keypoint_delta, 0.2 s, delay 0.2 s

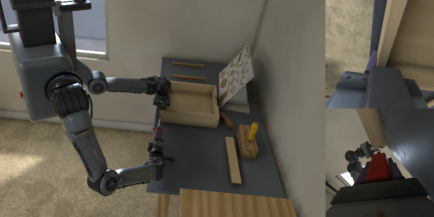R 65 1132 1233, 4 6 100, -18 98 -5, 46. L 82 1160 1461, 1 100 0, 100 -1 -7, 19. Base. Camera 1192, 5 61 79, 100 -8 0

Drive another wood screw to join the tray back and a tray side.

R502500511497509499501490500 L500500499482500502520500499 B500500500
